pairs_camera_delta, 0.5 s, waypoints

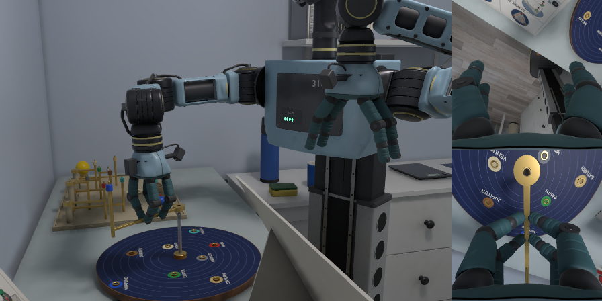R -150 130 887, 3 98 19, 73 10 -68, 1, tips 19 -8 130, 19 9 130, -19 9 131, -19 -8 130. L 205 -7 711, 0 98 21, -70 -15 70, 112, tips 19 66 131, 19 -66 131, -19 -66 131, -19 66 131. Base. Camera 448, 0 -98 -21

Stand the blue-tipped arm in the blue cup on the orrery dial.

R: position x=+1 y=+43 z=+9 rotation rx=-0.4 ry=-0.1 rz=+0.7 grip=-1 thumb thumb_x=+0 thumb_y=+27 thumb_z=-17 index index_x=+0 index_y=-40 index_z=-35 middle middle_x=+0 middle_y=-41 middle_z=-35 ring ring_x=+0 ring_y=+41 ring_z=-33 | L: position x=+0 y=+0 z=+0 | base forward=+0 left=+0 turn_left=+0.0
